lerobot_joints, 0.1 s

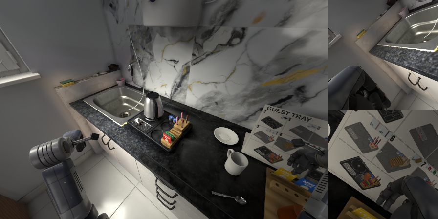R joints 66 39 -16 92 18 -99 -7, 387 -562 957, -10 7 -99, 81 -58 -12, 27, tips 15 26 124, 24 68 125, 6 68 125, -10 40 66, -21 39 60. L joints 17 19 13 124 -5 -91 -2, 443 394 1006, 21 13 -97, -83 -50 -25, 0, tips 21 -44 80, 17 -48 125, 6 -44 74, -10 -40 66, -22 -39 60. Torso joints 598. Base. Camera 120 2 1473, 80 2 -61, 3 -100 0
{"right_j1.pos": 65.8, "right_j2.pos": 39.0, "right_j3.pos": -16.0, "right_j4.pos": 92.0, "right_j5.pos": 17.8, "right_j6.pos": -99.4, "right_j7.pos": -7.1, "right_grip.pos": 28, "right_thumb_x.pos": 15.0, "right_thumb_y.pos": 25.9, "right_thumb_z.pos": 124.5, "right_index_x.pos": 24.0, "right_index_y.pos": 67.9, "right_index_z.pos": 125.2, "right_middle_x.pos": 6.0, "right_middle_y.pos": 67.8, "right_middle_z.pos": 125.4, "right_ring_x.pos": -9.9, "right_ring_y.pos": 40.0, "right_ring_z.pos": 65.8, "right_little_x.pos": -21.3, "right_little_y.pos": 38.9, "right_little_z.pos": 59.7, "left_j1.pos": 16.7, "left_j2.pos": 19.3, "left_j3.pos": 12.7, "left_j4.pos": 124.0, "left_j5.pos": -4.6, "left_j6.pos": -91.3, "left_j7.pos": -1.6, "left_grip.pos": 0, "left_thumb_x.pos": 20.6, "left_thumb_y.pos": -44.4, "left_thumb_z.pos": 80.0, "left_index_x.pos": 17.2, "left_index_y.pos": -47.9, "left_index_z.pos": 124.5, "left_middle_x.pos": 5.8, "left_middle_y.pos": -43.6, "left_middle_z.pos": 74.3, "left_ring_x.pos": -10.3, "left_ring_y.pos": -40.5, "left_ring_z.pos": 66.4, "left_little_x.pos": -22.2, "left_little_y.pos": -38.7, "left_little_z.pos": 59.7, "t1.pos": 597.9, "forward.pos": 0.0, "left.pos": 0.0, "turn_left.pos": 0.0}

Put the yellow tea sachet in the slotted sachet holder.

{"right_j1.pos": 65.8, "right_j2.pos": 38.9, "right_j3.pos": -16.1, "right_j4.pos": 92.2, "right_j5.pos": 17.6, "right_j6.pos": -99.4, "right_j7.pos": -7.0, "right_grip.pos": 22, "right_thumb_x.pos": 15.0, "right_thumb_y.pos": 30.9, "right_thumb_z.pos": 124.4, "right_index_x.pos": 24.0, "right_index_y.pos": 63.9, "right_index_z.pos": 125.2, "right_middle_x.pos": 6.0, "right_middle_y.pos": 63.8, "right_middle_z.pos": 125.4, "right_ring_x.pos": -10.0, "right_ring_y.pos": 40.2, "right_ring_z.pos": 65.3, "right_little_x.pos": -21.1, "right_little_y.pos": 38.9, "right_little_z.pos": 59.7, "left_j1.pos": 16.6, "left_j2.pos": 19.3, "left_j3.pos": 12.7, "left_j4.pos": 124.1, "left_j5.pos": -4.6, "left_j6.pos": -91.3, "left_j7.pos": -1.6, "left_grip.pos": 0, "left_thumb_x.pos": 21.1, "left_thumb_y.pos": -44.2, "left_thumb_z.pos": 80.3, "left_index_x.pos": 17.5, "left_index_y.pos": -48.2, "left_index_z.pos": 124.6, "left_middle_x.pos": 5.8, "left_middle_y.pos": -43.6, "left_middle_z.pos": 74.3, "left_ring_x.pos": -10.3, "left_ring_y.pos": -40.4, "left_ring_z.pos": 66.7, "left_little_x.pos": -22.1, "left_little_y.pos": -38.6, "left_little_z.pos": 59.6, "t1.pos": 597.9, "forward.pos": 0.1, "left.pos": 0.2, "turn_left.pos": 0.0}
